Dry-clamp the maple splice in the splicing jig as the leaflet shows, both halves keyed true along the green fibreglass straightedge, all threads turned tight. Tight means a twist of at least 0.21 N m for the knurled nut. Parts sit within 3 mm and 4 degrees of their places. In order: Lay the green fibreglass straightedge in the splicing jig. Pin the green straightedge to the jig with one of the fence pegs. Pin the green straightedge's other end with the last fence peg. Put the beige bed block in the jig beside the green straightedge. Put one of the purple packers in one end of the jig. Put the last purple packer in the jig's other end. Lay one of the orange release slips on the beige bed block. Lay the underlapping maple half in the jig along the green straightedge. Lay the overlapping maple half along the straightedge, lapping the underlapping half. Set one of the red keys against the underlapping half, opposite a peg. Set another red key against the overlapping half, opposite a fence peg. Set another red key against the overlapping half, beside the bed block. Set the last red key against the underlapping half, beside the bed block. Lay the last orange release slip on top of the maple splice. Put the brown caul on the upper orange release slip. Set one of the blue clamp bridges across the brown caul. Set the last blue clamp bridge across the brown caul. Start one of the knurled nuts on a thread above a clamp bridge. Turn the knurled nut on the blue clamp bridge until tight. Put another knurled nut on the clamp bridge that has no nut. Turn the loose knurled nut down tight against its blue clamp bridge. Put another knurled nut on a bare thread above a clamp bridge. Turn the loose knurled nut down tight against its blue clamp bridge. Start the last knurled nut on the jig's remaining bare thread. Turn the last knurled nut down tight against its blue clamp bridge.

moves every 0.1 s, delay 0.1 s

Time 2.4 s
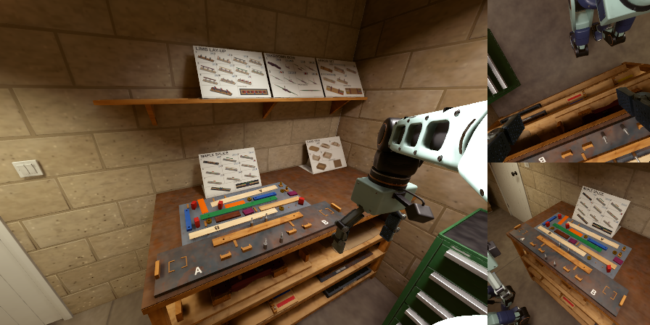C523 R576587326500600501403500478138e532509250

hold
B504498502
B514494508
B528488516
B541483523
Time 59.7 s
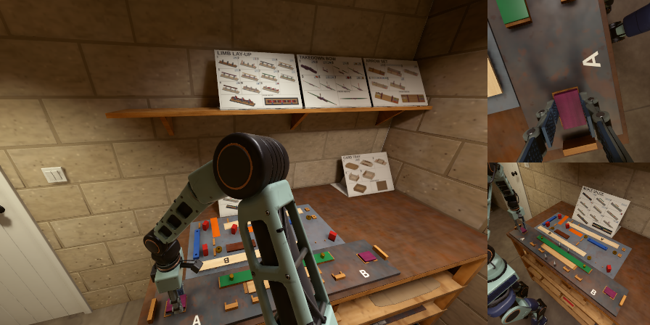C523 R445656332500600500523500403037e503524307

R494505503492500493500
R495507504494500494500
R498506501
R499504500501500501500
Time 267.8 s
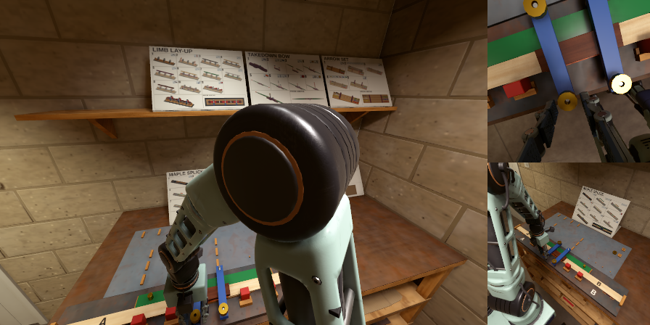C523 R463649317500600501598500518040e508512281

hold
R500499501
hold
R500500500
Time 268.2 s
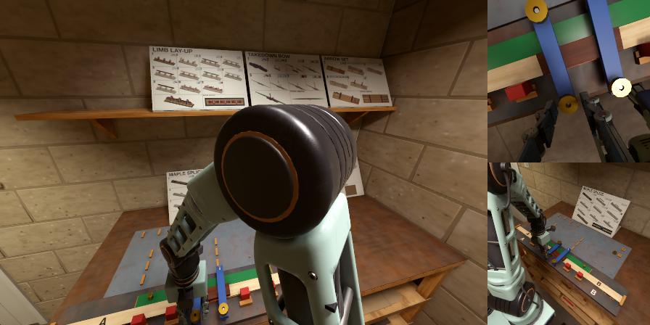C523 R463649319500600500598500518040e508513282

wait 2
R500500500500507500476
R500500500500518500500
R500500500500533499500
R500501500500545499500
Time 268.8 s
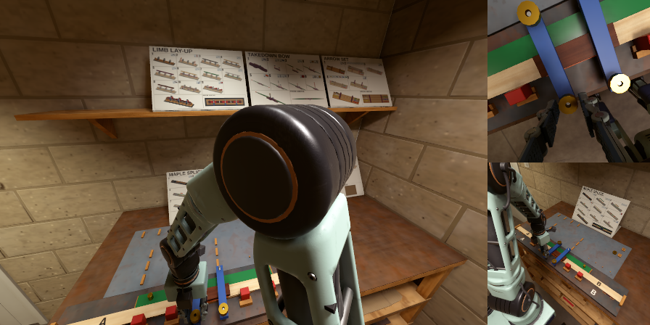C523 R463649318500600500600500505030e508513282

R501501500500550500500
R501501500500552500500
R501501500500553500500
R501501500500552500500
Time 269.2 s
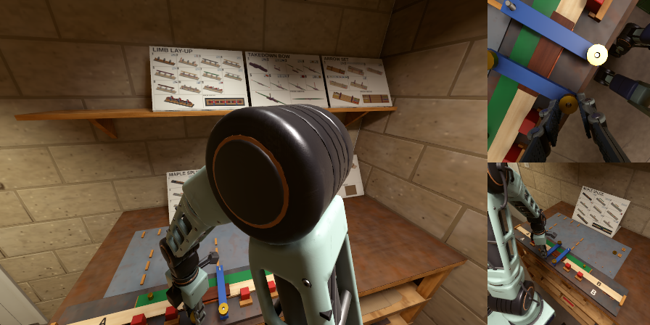C523 R463649319500600500578500437029e507513281

R501501500500552499500
R502501500500552499500
R502501500500553499500
R502501499500553499500
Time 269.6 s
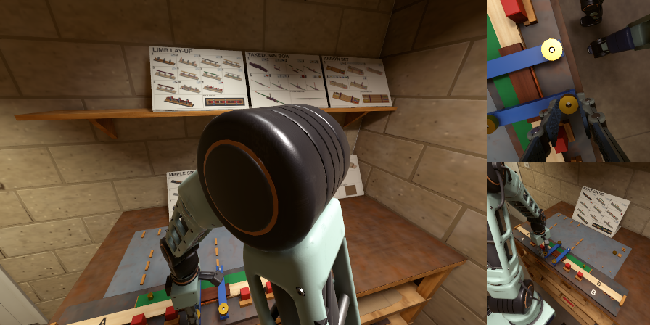C523 R463649319500600500510500401028e505513279

R502501499500553499500
R502501499500552499500
R502501499500551499500e494500493
R502501499500552499500
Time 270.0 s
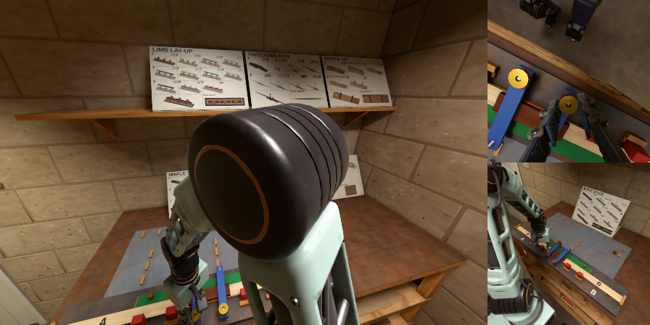C523 R463649319500600500436500423028e504513278

R501501499500552499500
R501501498500552499500
R501501498500552499500
R501501498500552499500
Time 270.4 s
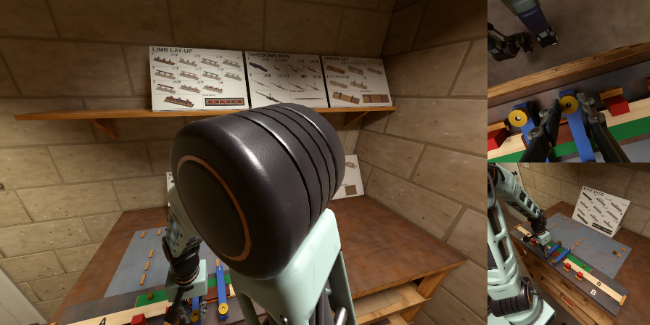C523 R463649319499600500400499491028e502513275

R501501498500552499500
R500501499500552499500
R500501499500552499500
R500501499500552499500
